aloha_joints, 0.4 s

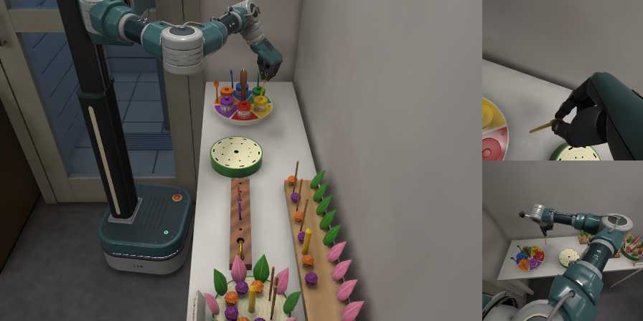R joints 90 39 -93 112 61 -80 85, 530 -53 224, -14 8 -99, 98 -13 -15, 0, tips 15 40 124, 17 55 125, 7 45 63, -10 43 56, -22 42 51. Torso joints 748. Base. Camera 560 -1229 841, -7 76 -64, 99 10 2
[1.568, 0.689, -1.618, 1.955, 1.064, -1.402, 1.476, 0.00, 0.015, 0.040, 0.124, 0.017, 0.055, 0.125, 0.007, 0.045, 0.063, -0.010, 0.043, 0.056, -0.022, 0.042, 0.051, 0.748, 0.000, 0.000, 0.000]

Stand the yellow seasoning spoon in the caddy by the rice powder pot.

[1.561, 0.404, -1.663, 1.854, 0.916, -1.442, 1.577, 0.00, 0.017, 0.050, 0.120, 0.018, 0.046, 0.121, 0.007, 0.045, 0.063, -0.010, 0.042, 0.056, -0.021, 0.041, 0.051, 0.744, 0.000, 0.000, 0.000]
